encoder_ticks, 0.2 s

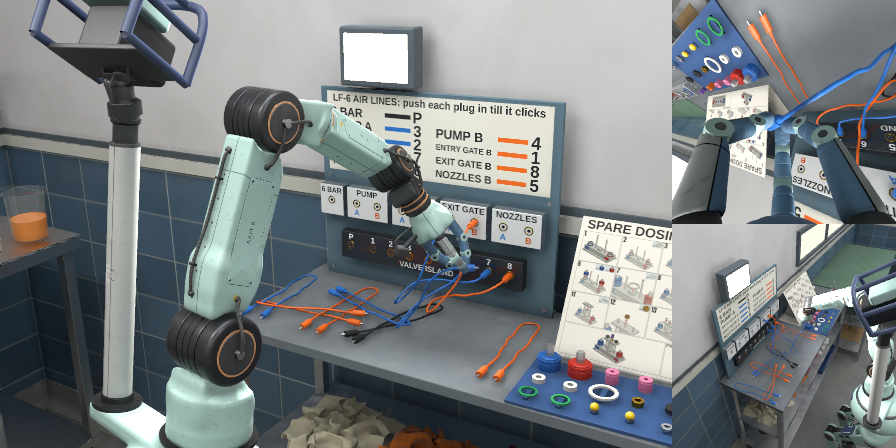R joints -1 6 106 -39 38 -20, 522 -92 1065, 42 -38 -82, 67 74 -1, 5, tips 0 -21 145, 3 2 146, -6 1 147. Torso joints 230. Base. Camera -728 -995 1677, 67 67 -32, 70 -71 -3
2040,2118,3255,1600,2481,1819,5,0,-21,145,3,2,146,-6,1,147,230,0,0,2048

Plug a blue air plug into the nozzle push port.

2081,2102,3257,1731,2391,1540,27,0,2,133,-26,-15,119,28,-15,117,230,0,0,2048
